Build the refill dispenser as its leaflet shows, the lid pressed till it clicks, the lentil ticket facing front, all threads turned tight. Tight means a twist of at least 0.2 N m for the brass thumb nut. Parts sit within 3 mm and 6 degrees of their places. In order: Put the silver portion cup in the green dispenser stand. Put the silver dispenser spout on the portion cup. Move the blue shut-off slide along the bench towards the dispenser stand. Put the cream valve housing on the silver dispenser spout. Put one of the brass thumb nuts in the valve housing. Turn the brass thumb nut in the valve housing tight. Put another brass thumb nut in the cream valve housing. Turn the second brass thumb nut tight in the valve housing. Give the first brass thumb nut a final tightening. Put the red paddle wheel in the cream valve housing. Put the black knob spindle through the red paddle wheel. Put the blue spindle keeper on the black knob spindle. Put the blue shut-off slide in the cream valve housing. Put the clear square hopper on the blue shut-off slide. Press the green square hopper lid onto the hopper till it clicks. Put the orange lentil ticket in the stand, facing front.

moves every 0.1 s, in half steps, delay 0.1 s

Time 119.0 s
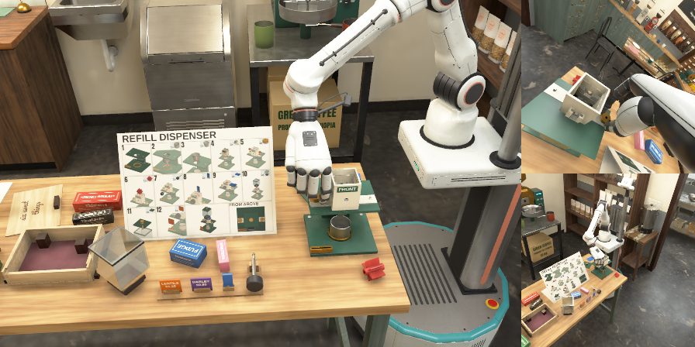C537 R532695483500600500506500400002t507549677i534581679m509563599r486559588l470558580e609589557

Rt513505498i493495497
Rt513507498i492494497
Rt512509497i493493497
Rt510510497
Rt505500499i498500500
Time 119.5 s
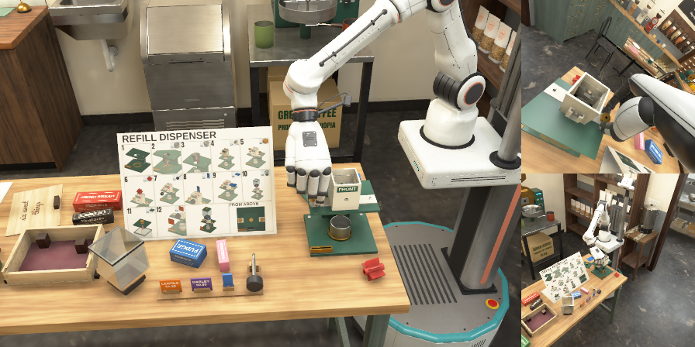C537 R531695483500600500506500400009t520544677i522586678m509563599r486559588l470558580e609590557

Rt503497500i499503500
Rt502496500i499504500
Rt498497500i502503500
Rt490500500i509501500
Rt483505500i515496500
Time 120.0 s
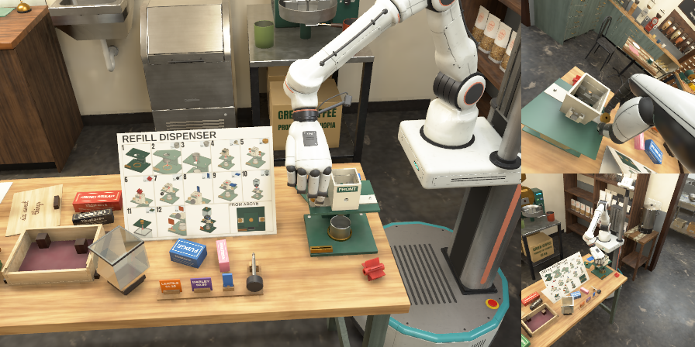C537 R532695483500600500506500400015t519540677i526590678m509563599r486559588l470558580e609589557

Rt483509500i515492500
Rt490509500i509492500
Rt500509500i501492499
Rt506509499i495490498
Rt508509499i494490498
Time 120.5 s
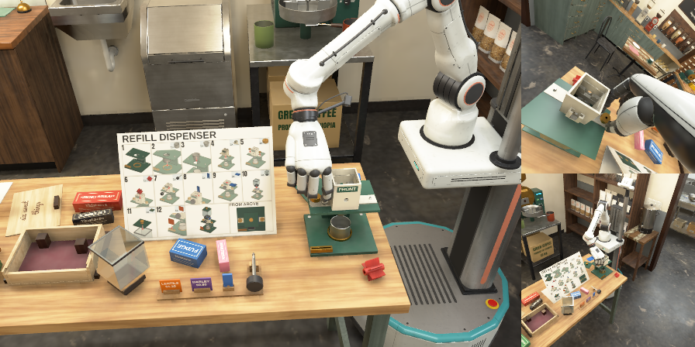C537 R531695483500600500506500400000t504551677i538578678m509563599r486559588l470558580e609589557

Rt508506500i496495499
Rt509505499i497496498
Rt510504499i496497498
Rt511505498i494497497
Rt512505498i493496497
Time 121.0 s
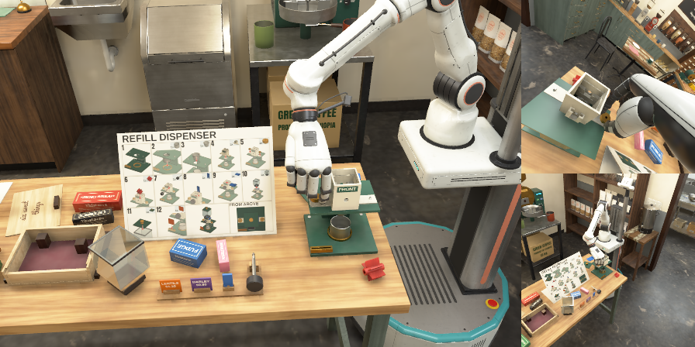C537 R531695483500600500506500400003t509548677i534581678m509563599r486559588l470558580e609589557

Rt513506498i493495498
Rt512507498i493494498
Rt512509498i495493498
hold
Rt504499500i498502500
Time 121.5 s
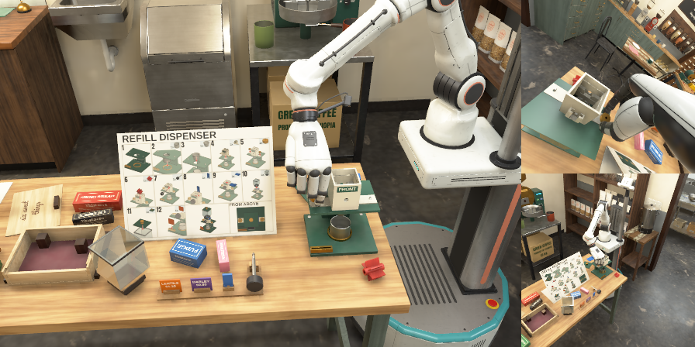C537 R531695483500600500506500400009t520544677i523586679m509563599r486559588l470558580e609589557

Rt503496499i499505499
Rt501495499
Rt493497500i505502500
Rt485502500i512498500
Rt482508500i516493500
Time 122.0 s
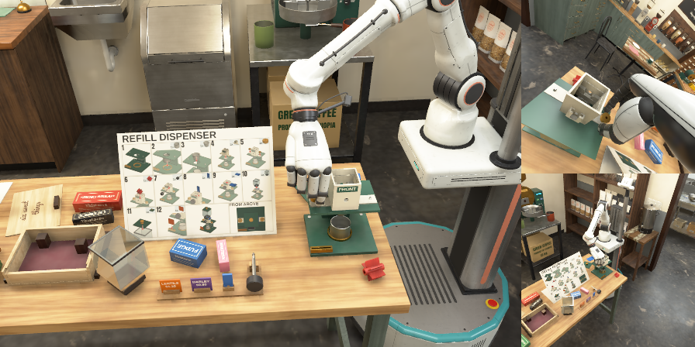C537 R531695483500600500506500400015t515540677i529590678m509563599r486559588l470558580e609589557

Rt487510500i512491500
Rt496509500i505492500
Rt504509499i498491498
Rt508509499i495490498
Rt508506500i495494499
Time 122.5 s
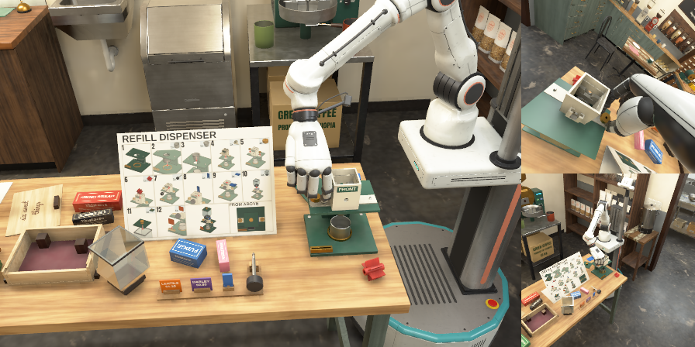C537 R531695483500600500506500400000t505551676i538578678m509563599r486559588l470558580e609589557

Rt508505500
Rt509505499i495496498
Rt511504498i494496497
Rt512505498i493496497
Rt513506498i493495497
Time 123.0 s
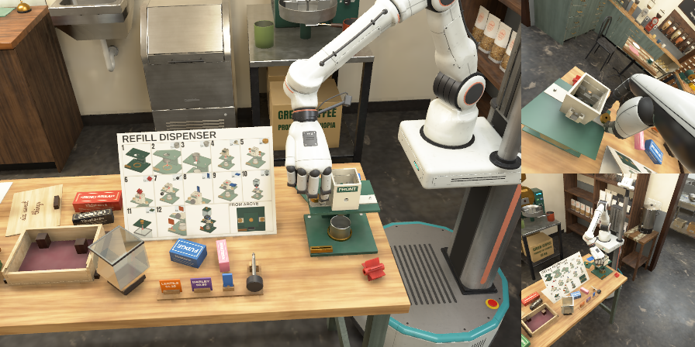C537 R532695483500600500506500400005t510546677i532583679m509563599r486559588l470558580e609589557

Rt513508498i493494497
Rt512509497i494493497
Rt510510497
Rt504500499i498500500
Rt502497500i499503500
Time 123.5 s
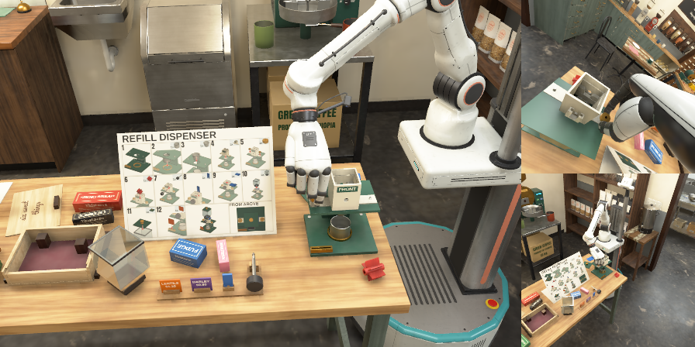C537 R531695483500600500506500400010t522544677i522587678m509563599r486559588l470558580e609590557

Rt501496500i499504500
Rt497497500i503503500
Rt489500500i510500500
Rt483505500i516495500
Rt484509500i515492500
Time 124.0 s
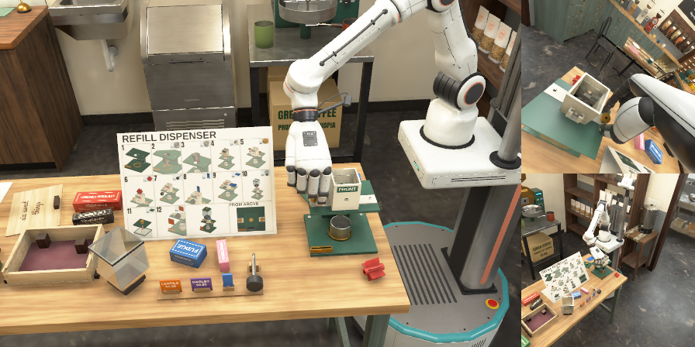C537 R531695483500600500506500400014t514540677i530589679m509563599r486559588l470558580e609589557

Rt492509500i508492500
Rt501509500i499491499
Rt507510499i495490498
Rt507509499i494491498
Rt508506499i496496498
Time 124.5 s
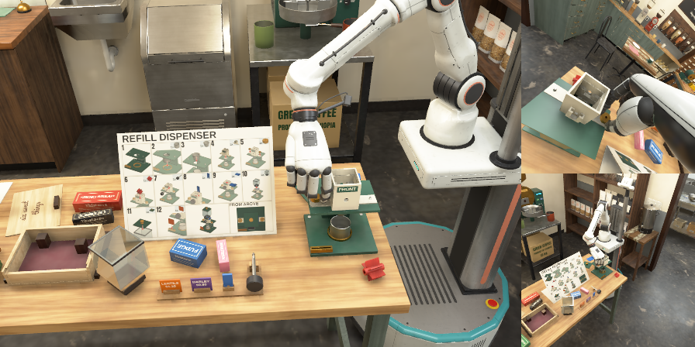C537 R531695483500600500506500400000t505551677i538577678m509563599r486559588l470558580e609589557

Rt509505499i496496498
Rt510504499i495497498
Rt511505499i494497498
Rt512505498i493496497
Rt513506497i493495497
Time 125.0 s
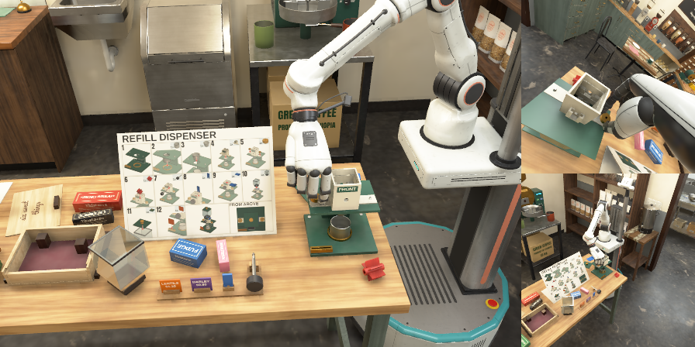C537 R531695483500600500506500400004t510547677i532582679m509563599r486559588l470558580e609589557

Rt512508497i493494497
Rt511509498
Ri498492498
Rt504498500i499502500
Rt502495500i499505500
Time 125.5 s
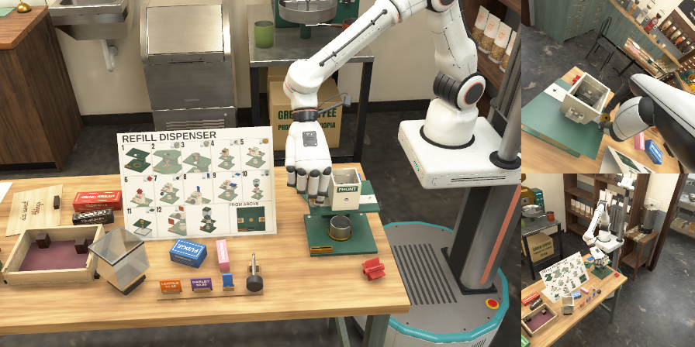C537 R531695483500600500506500400010t522544677i522587679m509563599r486559588l470558580e609589557

Rt499495500i500504500
Rt492498500i507501500
Rt484504500i514497500
Rt482509500i516492500
Rt488510500i510491500
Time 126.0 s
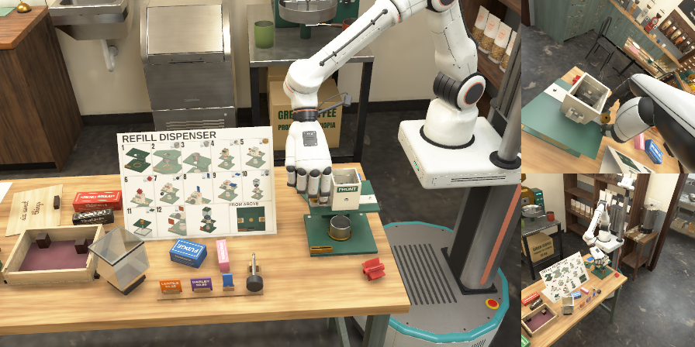C537 R531695483500600500506500400010t507544677i536587679m509563599r486559588l470558580e609589557

Rt498509499i503491499
Rt505509499i496491498
Rt508509499i494491498
Rt509506500i496495499
Rt509505499i496495498
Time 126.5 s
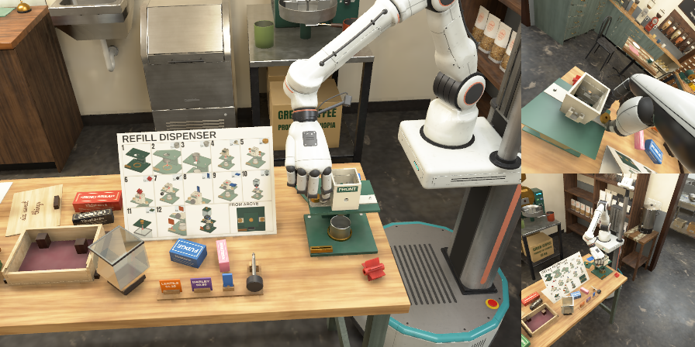C537 R532695483500600500506500400000t505551677i537578679m509563599r486559588l470558580e609589557

Rt510505499i496496498
Rt511505498i494496497
Rt512505498i493496497
Rt513506498i492495497
Rt513508498i493493498
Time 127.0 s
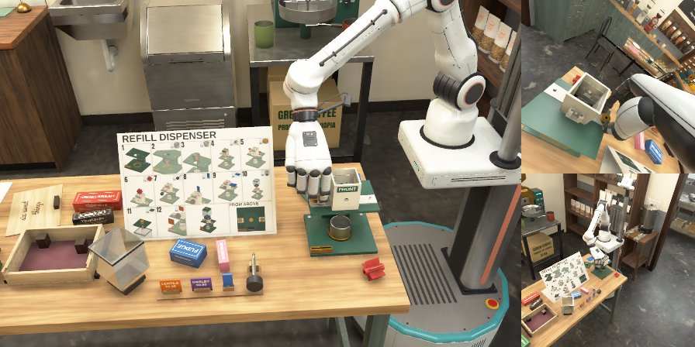C537 R531695483500600500506500400008t513545677i529584678m509563599r486559588l470558580e609590557

Rt512509498i495492498
Rt509510497
Rt504499499i498501499
Rt502496499i499504499
Rt501496500i499505500
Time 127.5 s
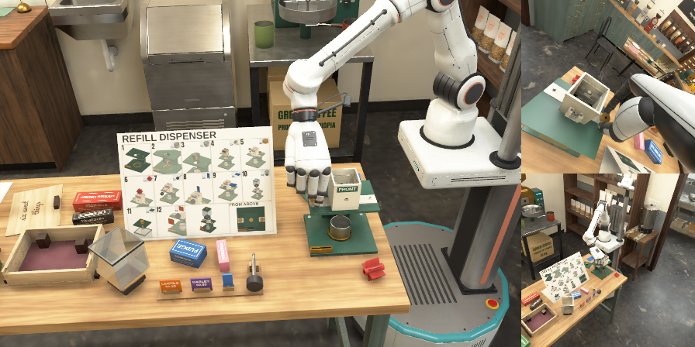C537 R531695483500600500506500400011t522543676i522587678m509563599r486559588l470558580e609589557

Rt495497500i504503500
Rt487501500i512499500
Rt482506500i516494500
Rt485509500i514492500
Rt494509500i506492500
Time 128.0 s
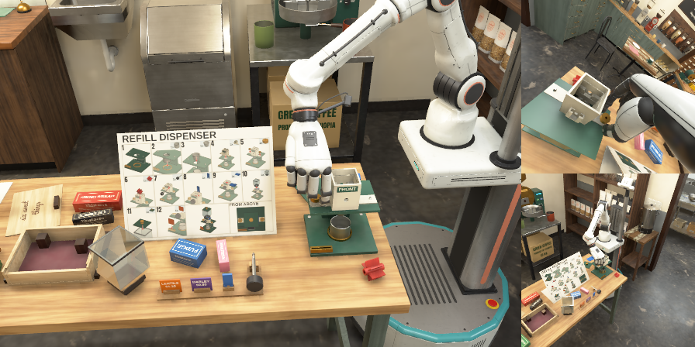C537 R532695483500600500506500400010t506544677i537586679m509563599r486559588l470558580e609589557

Rt503510500i498491499
Rt507510499i494490497
Rt509506500i495493498
hold
Rt509504499i496496498
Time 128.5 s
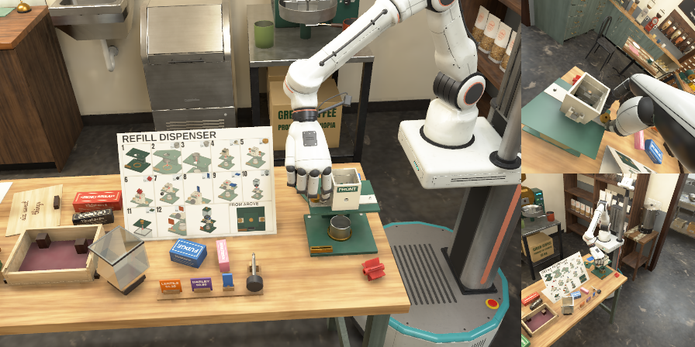C537 R531695483500600500506500400000t506551677i537578678m509563599r486559588l470558580e609589557

Rt510504499i495496498
Rt511504498i493497498
Rt513505498i493496498
Rt513507497i493495497
Rt512508497i494493497
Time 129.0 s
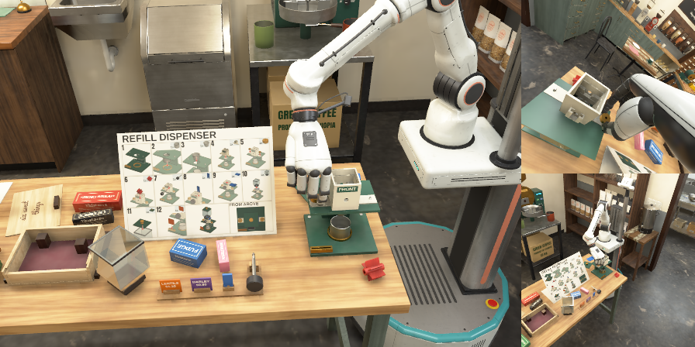C537 R531695483500600500506500400008t515545677i528584679m509563599r486559588l470558580e609589557

Rt511509498
Rt506500500i497501500
Rt503497500i498503500
Rt502496500i499505500
Rt497496500i501503500
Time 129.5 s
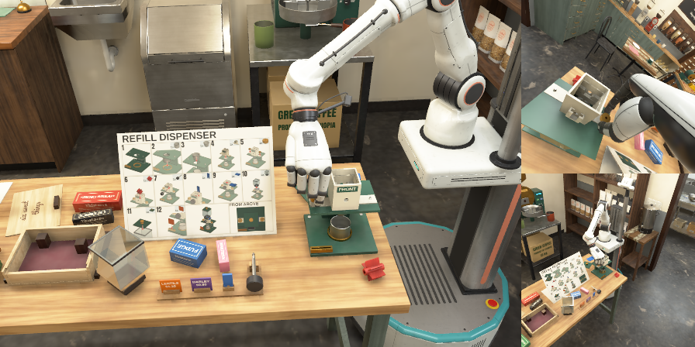C537 R532695483500600500506500400012t523542677i522588679m509563599r486559588l470558580e609589557

Rt490499500i509501500
Rt483505500i515496500
Rt483509500i516492500
Rt490509500i509491500
Rt500509500i501491499
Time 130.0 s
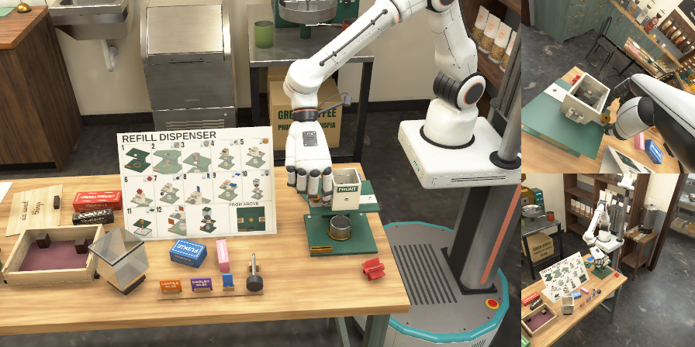C537 R531695483500600500506500400004t503547677i541583679m509563599r486559588l470558580e609589557

Rt506510499i495490498
Rt508509499i494491498
Rt509506499i496495498
Rt509505499i496495498
Rt510504499i495496498
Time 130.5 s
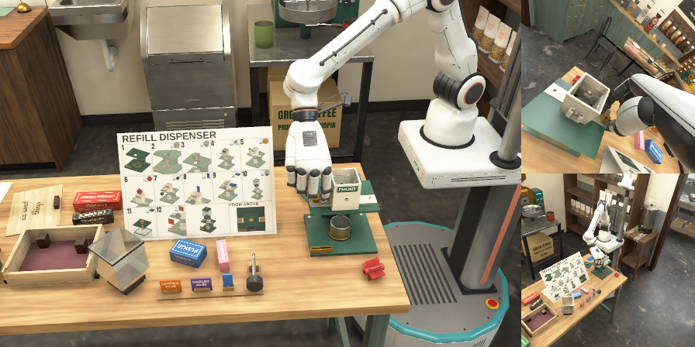C537 R531695483500600500506500400000t506550677i537579678m509563599r486559588l470558580e609589557

Rt511504499i493496498
Rt513505498i493496497
Rt513507498i493495497
Rt512509497i493493497
Rt511510497
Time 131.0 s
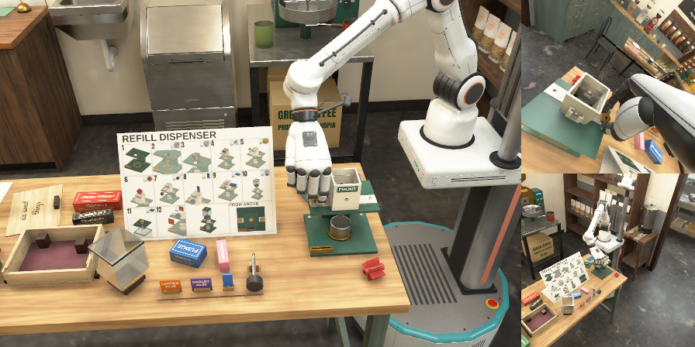C537 R531695483500600500506500400009t517544677i525586679m509563599r486559588l470558580e609589557

hold
Rt504499500i499502500
Rt502496500i499505500
Rt500496500
Rt493498500i505502500
